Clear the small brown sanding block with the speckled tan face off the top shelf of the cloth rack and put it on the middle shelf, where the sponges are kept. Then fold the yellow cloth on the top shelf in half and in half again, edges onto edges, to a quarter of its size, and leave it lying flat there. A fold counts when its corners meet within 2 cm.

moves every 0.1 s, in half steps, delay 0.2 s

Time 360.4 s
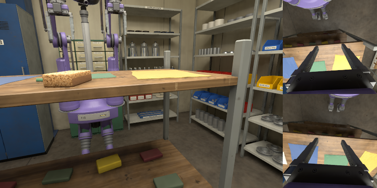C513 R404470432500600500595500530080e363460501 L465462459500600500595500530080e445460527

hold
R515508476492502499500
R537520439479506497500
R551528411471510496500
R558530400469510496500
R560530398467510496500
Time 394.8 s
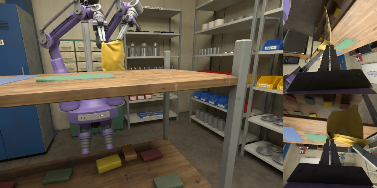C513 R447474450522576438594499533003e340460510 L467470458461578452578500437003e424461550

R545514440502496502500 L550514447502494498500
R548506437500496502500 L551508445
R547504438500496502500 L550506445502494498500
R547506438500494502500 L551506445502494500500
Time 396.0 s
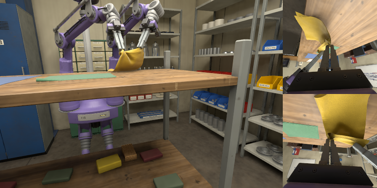C513 R477486413525577441592499538003e375463499 L497483422464579450581500442003e452462524

R516538480500500500500 L520544483
R481540525 L487550528502498498500
R464536547 L468544552
R467530542 L472538548
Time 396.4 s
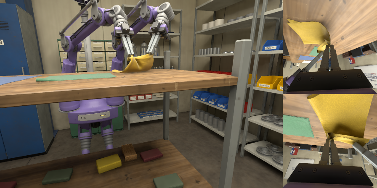C513 R486494402525576441592500539003e382466494 L506493412464578449582501443003e457464519

R482522520 L489526524
R494512503 L501514506
hold
R496502499
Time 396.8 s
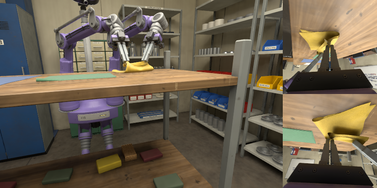C513 R481498410526576440592500540003e375463498 L501498419465578449582500443003e451461525

R494502501500498502500 L497504506
R492506503500492502500 L488508520502490500500
R487510510502484500500 L480512533502480500500
R480512519500478500500 L471514542502474498500
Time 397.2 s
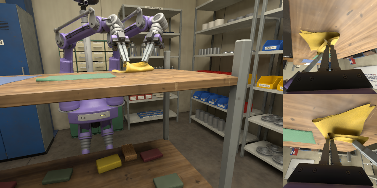C513 R481498410526576441592500540003e375463498 L501499420465578449582500443003e451461526

R477516523500474502500 L467516544502474498500
R474524519500476502500 L470522536502478500500
R475528513500482500500 L475530523502484500500
R484520504500490500500 L485522512502490500500
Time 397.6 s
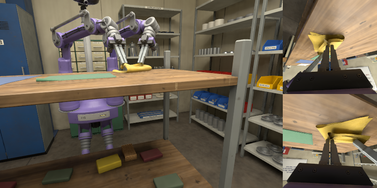C513 R478501414535576445584500554003e368461502 L495501428474578444591500458003e440459537

hold
hold
hold
R502508498500490502500 L499510508502490498500
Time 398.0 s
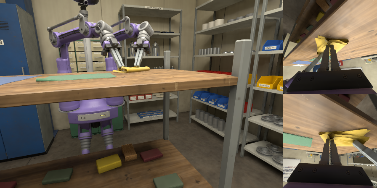C513 R475504417540576449579500561003e363460505 L491504431478578442594500465003e434459543

R504512498500482502500 L498514514502480498500
R502516498500484500500 L498518512502482500500
R500518498500488500509 L499520508502490500509
R499514494 L499514504502494500500
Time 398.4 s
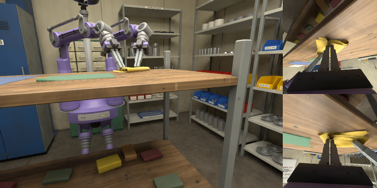C513 R476506417543576452574500567003e362460505 L491506432483578440596500473003e431459547

R495508491500498502521 L496508502502498500521
R493506489 L492508503
R491506489500500500510 L490508503502500500510
R490506487 L488506502
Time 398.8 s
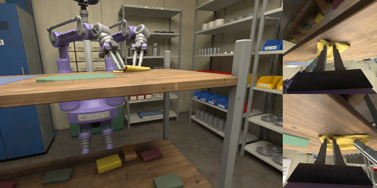C513 R475507416545576454571500570024e362460505 L491507433485578440597500476024e430459548

R491506489 L488508502
R493506489 L490508501
R495506491
R497506492 L496508501
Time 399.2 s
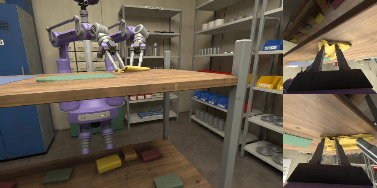C513 R473507415546576454571500570034e361460505 L489507434485578439597500476033e429460549

hold
hold
L498508500502500500490
L500508498502500500490
L502508498502500500490
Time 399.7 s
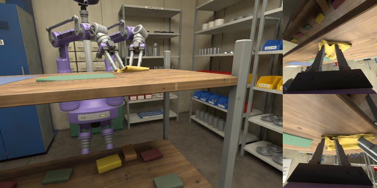C513 R473507414546576454571500570034e361460505 L488507434485578439597500476033e429460550

L506508497502500500494
L506508497
R499504494 L506506497502500500503
R499496494 L504498499
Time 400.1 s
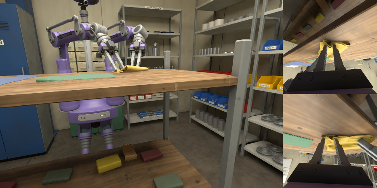C513 R473507414546576454571500570034e361460505 L489507433486578439597500477018e429460549

R499486496 L502488500502500500508
R498474496 L496478501
R496470497 L492472503
R496480499 L494482503
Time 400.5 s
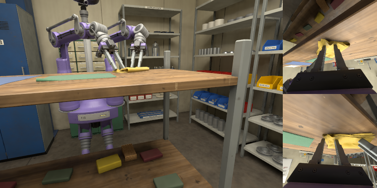C513 R473506413545576454571500570033e361460505 L490506433486578440597500476026e430460549

L498494500
hold
hold
R506504519500494500487 L481504510500504500503
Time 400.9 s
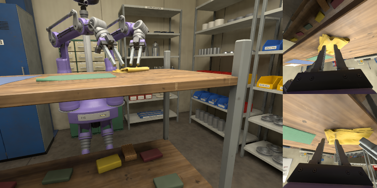C513 R472501413545576454571500570033e362460505 L489502434486579440597500476026e429460549

R511506539500488500475 L465508523500510500506
R512506549500486500500 L457510528500514500500
R512508547500486500482 L457510528500512500507
R511514539502488500500 L466514520500510500500
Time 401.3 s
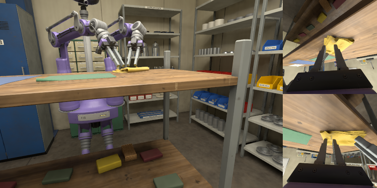C513 R474502420548576457566500575007e359459507 L482503437482579441596500470032e426460553

R507518527502492500500 L476518515500508500500
R506520513500496500500 L487520508
R501520504 L496520502
R498512498 L500514500
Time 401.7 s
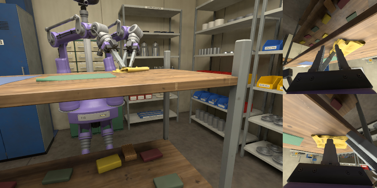C513 R476506426551576460561500579000e357459508 L477507441479579442594499465034e424461557

R495504495
R493504491 L500504500502500502500
R490504487
R490504487500500502500
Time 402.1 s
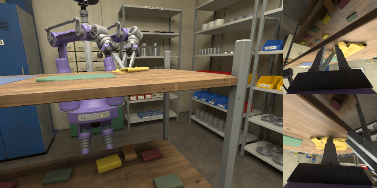C513 R475507426551576460561500579000e357459508 L477508441479578442594499465034e424461557

R493504489
hold
hold
hold
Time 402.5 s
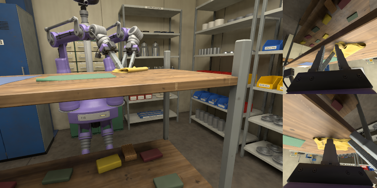C513 R473507424551576461561500579000e357459508 L477508441479578442594500465034e424461557

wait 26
R499504496
hold
hold
hold
hold
hold
hold
hold
hold
hold
L502484500502502500500
L504466499502506500500
L518464486
L532476470500502502500
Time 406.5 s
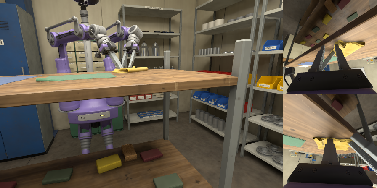C513 R473507424551576461561500579000e357459509 L477505441478579442593500464034e424461557

L536498465500502502500
L531516472
L514526486
L498526500
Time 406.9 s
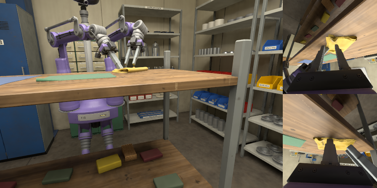C513 R473507424551576460561500579000e357459509 L484503435476579443592501462034e430459548

L487518512
L484506516
L482502516
R500500498 L482498516
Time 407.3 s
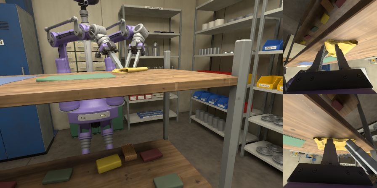C513 R473507424551576460561500579000e357459508 L482506437476579443592500462034e428460550

R499486496 L491484509
R499472492500502500500 L504470501
R498464484500504500500 L518466498
R495466478500506500500 L526470497
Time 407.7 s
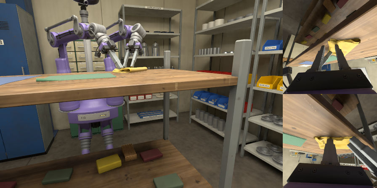C513 R473505423551576460561500579000e357459508 L480504439476579443592500462034e427460553

R496480484 L518482498
R497494494500502500500
hold
hold
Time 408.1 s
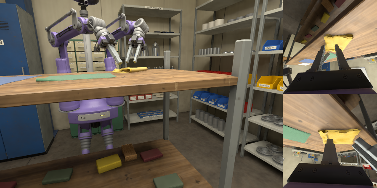C513 R473499420550577459564500577000e358459507 L484499438476579443592501462034e428460549

R485480506500504500515 L507482505500496500509
R467460512502508500532 L513462510502492498518
R456450518502510502500 L516450516502488498500
R454448518500510502538 L516448516502488500511
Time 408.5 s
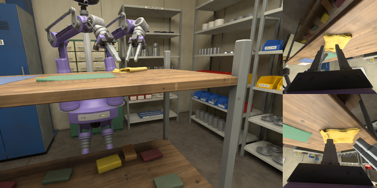C513 R469495421548577458566500575011e356459509 L485495439478579443593500464051e428460549

R456448516500510502500 L516450516502488500500
R458450515502510502526 L518450516502488500510
R456450518502510502500 L518450516502488500500
R456448518500512502517 L518450514502490500508
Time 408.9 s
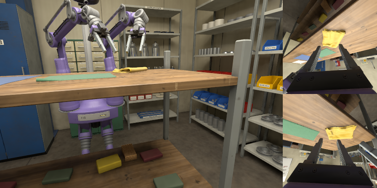C513 R460485425544578455571500570056e353459511 L488485443483580443596500472069e428460548

R458450515500510500500 L516452514500490500500
R463456513500508500500 L514458512500490500500
R477474507500506500500 L509474507
hold
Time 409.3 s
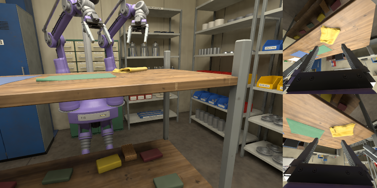C513 R450472429540578453577500564080e349459514 L492473446488581442598500481080e430459545

hold
L500502500
hold
hold
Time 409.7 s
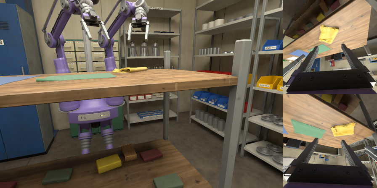C513 R449472429539578452577500563080e348459514 L493472447489581442598500481080e430459544

hold
R500500500
hold
hold
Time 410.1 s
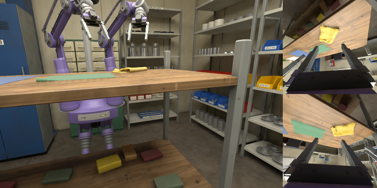C513 R449472429539578452577500563080e348459514 L493472447489581442598500481080e430459544

hold
hold
hold
hold
